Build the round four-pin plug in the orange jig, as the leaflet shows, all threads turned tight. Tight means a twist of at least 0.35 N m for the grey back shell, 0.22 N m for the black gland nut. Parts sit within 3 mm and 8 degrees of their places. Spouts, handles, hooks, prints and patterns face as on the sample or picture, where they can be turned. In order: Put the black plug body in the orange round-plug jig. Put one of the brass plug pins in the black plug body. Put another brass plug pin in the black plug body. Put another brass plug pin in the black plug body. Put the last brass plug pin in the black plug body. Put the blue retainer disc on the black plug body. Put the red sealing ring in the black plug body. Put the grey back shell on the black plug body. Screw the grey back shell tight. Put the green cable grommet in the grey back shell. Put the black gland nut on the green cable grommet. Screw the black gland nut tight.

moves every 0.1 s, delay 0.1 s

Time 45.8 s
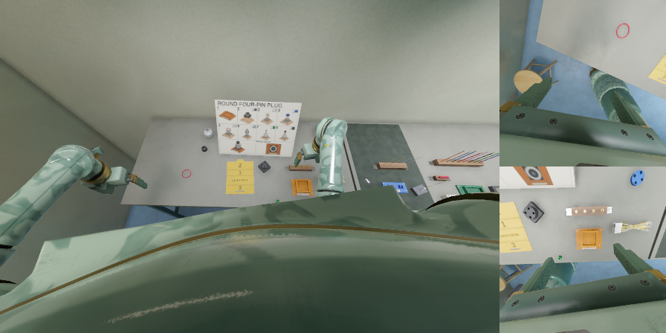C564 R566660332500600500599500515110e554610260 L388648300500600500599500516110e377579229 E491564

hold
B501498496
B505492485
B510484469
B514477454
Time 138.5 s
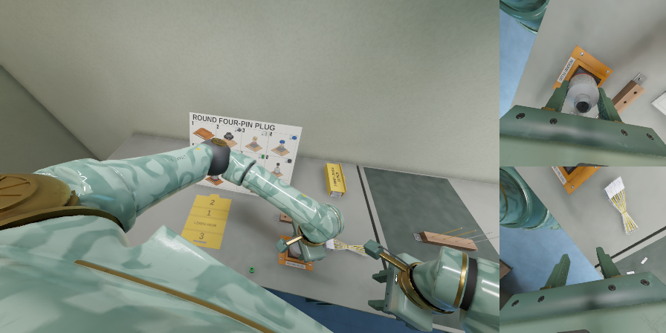C550 R576625256500600500556500583050e602598194 L539644285500600500488500599051e478576321 E528550

L500500500500513500500
L500500500500514500500
L500500500500514500500
L500500500500514500500
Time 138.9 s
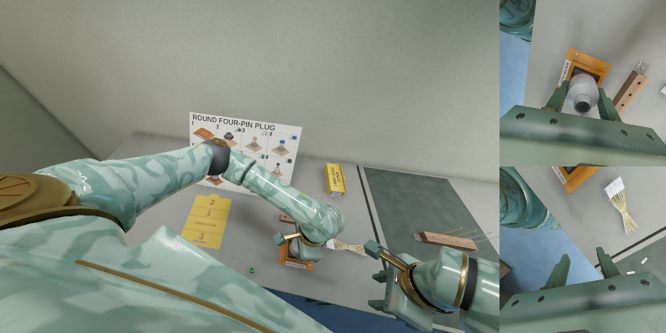C550 R576625256500600500556500583050e602598194 L539644285500600500508500600051e478575321 E528550

L500500499500513500500
L500500499500513500500
L500500499500513500500e498503498
L500500500500513500500
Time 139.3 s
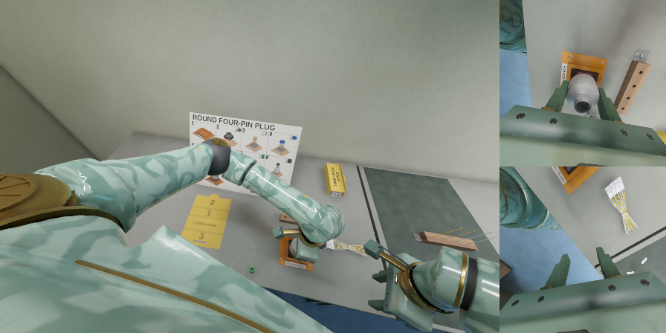C550 R576625256500600500556500583050e602598194 L539644285500600500527500596051e478575321 E528550

L500500500500514500500
L500500500500514500500
L500500499500513500500
L500500499500513500500
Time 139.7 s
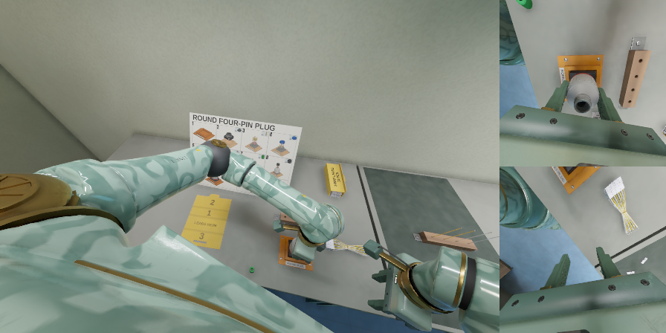C550 R576625256500600500556500583050e602598194 L540644285500600500548500588051e478576320 E528550

L500500499500514500500
L500500500500514500500
L500500500500513500500
L500500500500513500500
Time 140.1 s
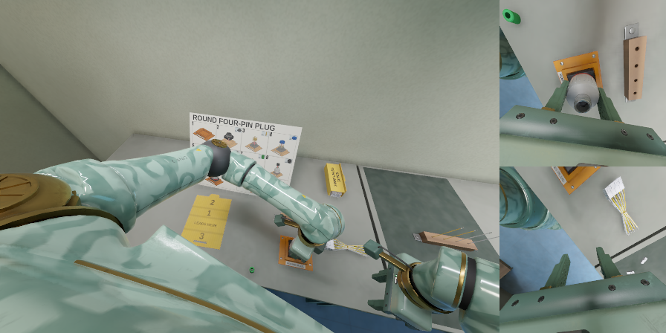C550 R576625256500600500556500583050e602598194 L540644285500600501563500578051e478576320 E528550

L500500499500513500500
L500500499500513500500
L500500499499514500500
L500500499499513500500
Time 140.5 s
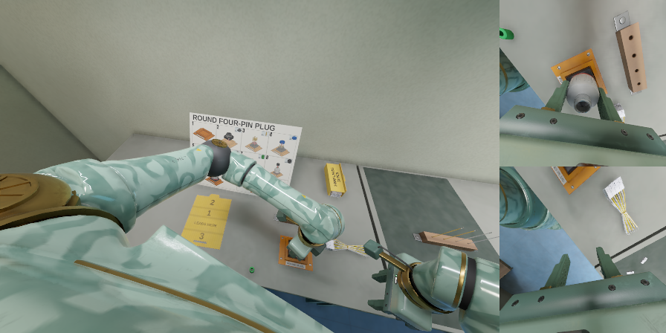C550 R576625256500600500556500583050e602598194 L540644285500600501577500564051e478576320 E528550

L500500499500508500500
hold
hold
L500499499500485500511
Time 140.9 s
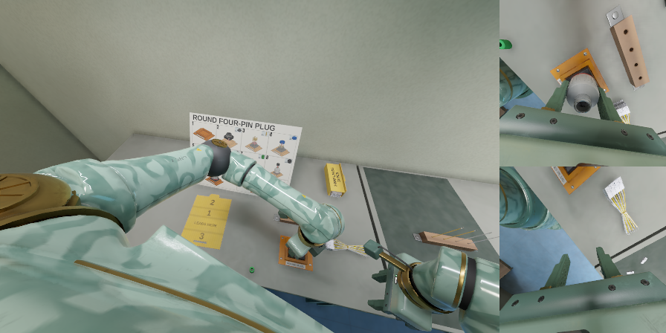C550 R576625256500600500556500583050e602598194 L540644285500600501582500557051e478576320 E528550

L500499499500467500500
L500499500500456500500
L499500500500453500500
L499500500500451499500
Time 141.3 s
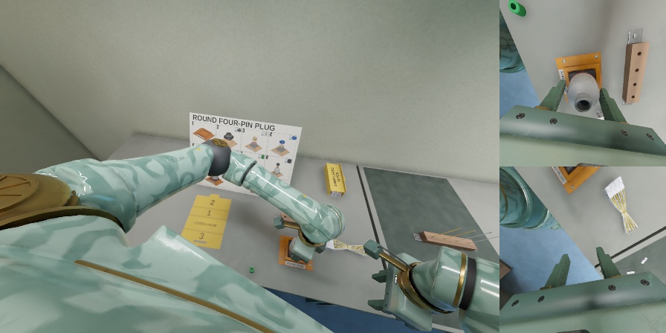C550 R576625256500600500556500583050e602598194 L540644285499600500545500589062e478576320 E528550

L500500500500450500500e498503500
L500500500500450500500
L500499500501454500500
L500499500501471500500
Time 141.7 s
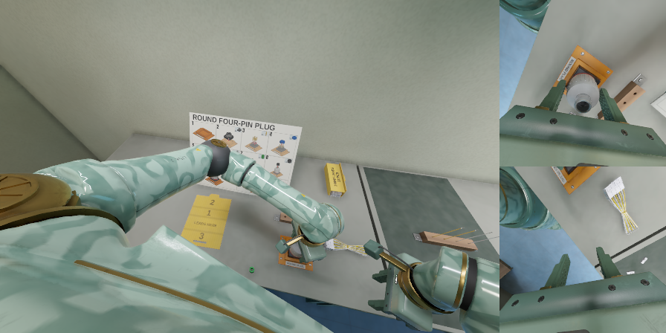C550 R576625256500600500556500583050e602598194 L539644285500600500475500597062e477576320 E528550

hold
hold
L499500500500500500500
hold
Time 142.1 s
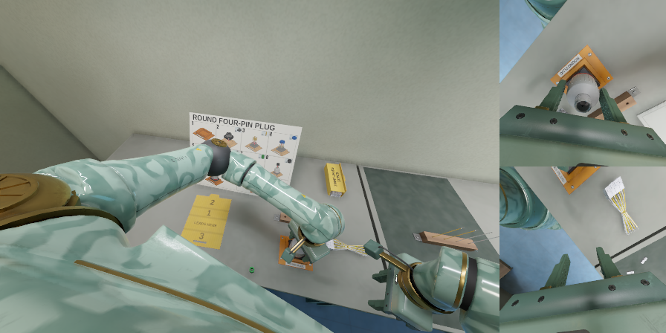C550 R576625256500600500556500583050e602598194 L540644285500600501459499591062e478576320 E528550

hold
L500499500500506500460
L500499500500511500460
L500500500500514500460
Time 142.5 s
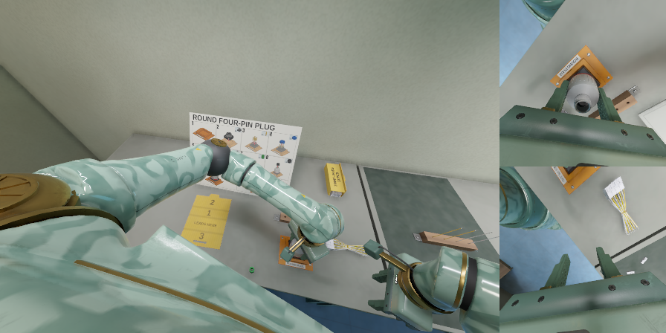C550 R576625256500600500556500583050e602598194 L539644285500600500463500593051e478576321 E528550

L500500500500514500490
L500500500500514500490
L500500500500498500490
hold
